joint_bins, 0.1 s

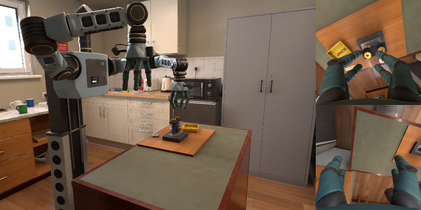R joints 127 59 -111 90 -72 101 119, 482 -339 1199, 0 0 -100, 0 100 0, 112, tips 19 -66 131, 19 66 131, -19 66 131, -19 -66 131. L joints 99 22 -102 74 -79 84 -74, 547 92 1050, 0 0 -100, -58 -82 0, 31, tips 18 24 131, 19 -24 131, -19 -23 131, -19 23 131. Torso joints 775. Base. Camera 737 -995 1253, -27 95 -18, 96 27 -1

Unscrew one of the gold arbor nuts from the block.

128 128 128 128 128 128 128 255 128 128 128 128 128 128 128 128 128 128 128 128 123 126 126 125 125 123 126 71 128 128 128 128 128 128 128 128 128 128 128 128 128 128 128 128
